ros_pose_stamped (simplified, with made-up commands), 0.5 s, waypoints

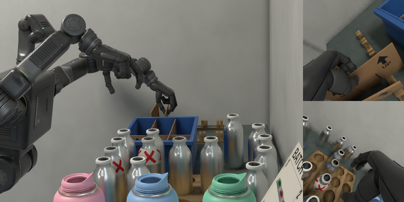R 499 -340 1125, 18 0 -98, 98 0 18, 63, tips 15 8 124, 24 86 126, 6 86 125, -10 40 66, -21 39 59. L 535 363 880, 0 0 -100, -100 2 0, 0, tips 17 -44 121, 22 -58 123, 4 -57 121, -9 -33 67, -20 -33 62. Base. Camera 778 -1748 1384, -14 97 -21, 99 13 -5
right_pose: {position: {x: 0.4991, y: -0.3405, z: 1.1250}, orientation: {x: 0.704, y: 0.705, z: 0.063, w: 0.063}}
right_gripper: {position: 0.0633}
right_thumb: {thumb_x: 0.0152, thumb_y: 0.0077, thumb_z: 0.1243}
right_index: {index_x: 0.0236, index_y: 0.0858, index_z: 0.1256}
right_middle: {middle_x: 0.0060, middle_y: 0.0861, middle_z: 0.1254}
right_ring: {ring_x: -0.0096, ring_y: 0.0401, ring_z: 0.0658}
right_little: {little_x: -0.0212, little_y: 0.0388, little_z: 0.0592}
left_pose: {position: {x: 0.5352, y: 0.3633, z: 0.8801}, orientation: {x: 0.700, y: -0.715, z: -0.001, w: 0.001}}
left_gripper: {position: 0.0000}
left_thumb: {thumb_x: 0.0166, thumb_y: -0.0438, thumb_z: 0.1213}
left_index: {index_x: 0.0219, index_y: -0.0577, index_z: 0.1234}
left_middle: {middle_x: 0.0040, middle_y: -0.0574, middle_z: 0.1214}
left_ring: {ring_x: -0.0090, ring_y: -0.0327, ring_z: 0.0669}
left_little: {little_x: -0.0198, little_y: -0.0334, little_z: 0.0622}
base: {forward: 0.0000, left: 0.0000, turn_left: 0.000}

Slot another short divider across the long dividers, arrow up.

right_pose: {position: {x: 0.4991, y: -0.3407, z: 1.1249}, orientation: {x: 0.704, y: 0.705, z: 0.063, w: 0.063}}
right_gripper: {position: 0.0629}
right_thumb: {thumb_x: 0.0153, thumb_y: 0.0074, thumb_z: 0.1243}
right_index: {index_x: 0.0236, index_y: 0.0855, index_z: 0.1256}
right_middle: {middle_x: 0.0059, middle_y: 0.0865, middle_z: 0.1253}
right_ring: {ring_x: -0.0099, ring_y: 0.0400, ring_z: 0.0656}
right_little: {little_x: -0.0207, little_y: 0.0388, little_z: 0.0599}
left_pose: {position: {x: 0.5348, y: 0.3638, z: 0.8939}, orientation: {x: 0.700, y: -0.714, z: -0.001, w: 0.001}}
left_thumb: {thumb_x: 0.0166, thumb_y: -0.0539, thumb_z: 0.1172}
left_index: {index_x: 0.0217, index_y: -0.0517, index_z: 0.1214}
left_middle: {middle_x: 0.0041, middle_y: -0.0528, middle_z: 0.1186}
left_ring: {ring_x: -0.0095, ring_y: -0.0330, ring_z: 0.0675}
left_little: {little_x: -0.0199, little_y: -0.0338, little_z: 0.0626}
base: {forward: -0.0001, left: 0.0000, turn_left: 0.000}
